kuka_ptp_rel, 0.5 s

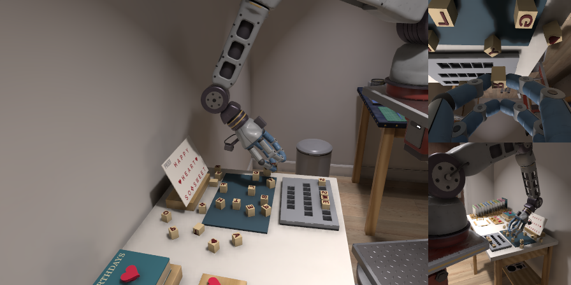R joints -6 63 91 15 68 99, 622 100 89, -66 17 -73, -24 -97 -1, 13, tips 19 -15 146, 18 14 146, -18 7 143, -18 -6 143. Torso joints 553. Base. Camera 800 862 491, 0 -92 -40, -100 3 -6

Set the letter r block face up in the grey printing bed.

PTP_REL {A1 -18.51, A2 -3.91, A3 8.03, A4 -20.77, A5 -10.37, A6 -13.67}
GRIP(0.0)
